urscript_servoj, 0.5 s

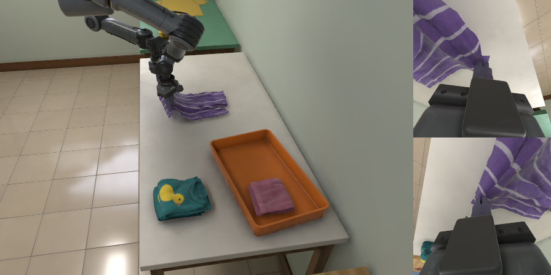R joints 66 20 -125 105 -52 -35 36, 267 -104 85, 4 0 -100, 71 70 2, 2. L joints -20 17 -31 112 -18 -84 -82, 237 109 87, 4 0 -100, -71 71 -3, 2. Torso joints 608. Base. Camera 229 -1386 933, 12 77 -63, 99 -16 0
servoj([1.1547, 0.3568, -2.1835, 1.8408, -0.9084, -0.6033, 0.6330]) # right
rq_move(249) # right
servoj([-0.3562, 0.2965, -0.5416, 1.9553, -0.3137, -1.4586, -1.4367]) # left
rq_move(249) # left
set_torso([0.608])
set_base([0.000, 0.000, 0.0000])

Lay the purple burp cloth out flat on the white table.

servoj([1.1102, 0.3504, -2.1982, 1.8345, -0.8928, -0.6243, 0.6332]) # right
rq_move(247) # right
servoj([-0.3779, 0.3388, -0.5859, 1.9416, -0.2950, -1.4288, -1.3970]) # left
rq_move(246) # left
